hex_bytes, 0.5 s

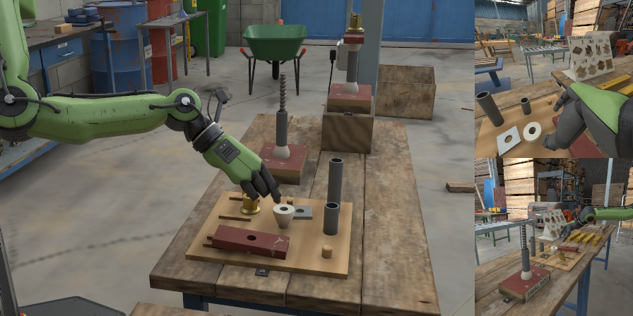R 47 431 884, 44 85 29, 55 0 -83, 35, tips 15 13 124, 15 81 125, 6 44 74, -10 40 66. Base. Camera 530, -1 38 93, 100 1 0

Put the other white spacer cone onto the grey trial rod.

82B7EC93F85780277DA39800800800800800800800800800800800800800800800
